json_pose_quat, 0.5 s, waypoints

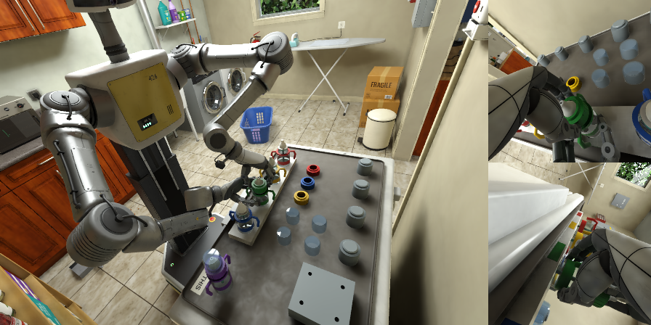R 498 50 52, 91 28 -29, -29 96 0, 50, tips 13 18 134, 25 84 135, 7 84 135, -11 84 131. L 504 52 120, 0 -1 -100, -79 -61 1, 46, tips 14 -21 133, 25 -83 135, 6 -83 135, -12 -80 132. Base. Camera 860 -409 658, -53 60 -60, 81 56 -16
{"right": {"position": [0.498, 0.050, 0.052], "rotation": [0.587, -0.119, 0.796, 0.087], "gripper": 0.050, "thumb": [0.013, 0.018, 0.134], "index": [0.025, 0.084, 0.135], "middle": [0.007, 0.084, 0.135], "ring": [-0.011, 0.084, 0.131]}, "left": {"position": [0.504, 0.052, 0.120], "rotation": [0.003, 0.898, -0.440, 0.000], "gripper": 0.046, "thumb": [0.014, -0.021, 0.133], "index": [0.025, -0.083, 0.135], "middle": [0.006, -0.083, 0.135], "ring": [-0.012, -0.080, 0.132]}, "base": [0.000, 0.000, 0.000]}

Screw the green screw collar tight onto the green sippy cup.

{"right": {"position": [0.497, 0.050, 0.051], "rotation": [0.588, -0.113, 0.797, 0.082], "gripper": 0.036, "thumb": [0.013, 0.054, 0.124], "index": [0.024, 0.063, 0.131], "middle": [0.006, 0.072, 0.132], "ring": [-0.011, 0.079, 0.131]}, "left": {"position": [0.505, 0.053, 0.119], "rotation": [0.004, 0.603, -0.798, 0.003], "gripper": 0.031, "thumb": [0.015, -0.045, 0.128], "index": [0.024, -0.066, 0.132], "middle": [0.006, -0.074, 0.133], "ring": [-0.012, -0.077, 0.132]}, "base": [0.000, 0.000, -0.001]}
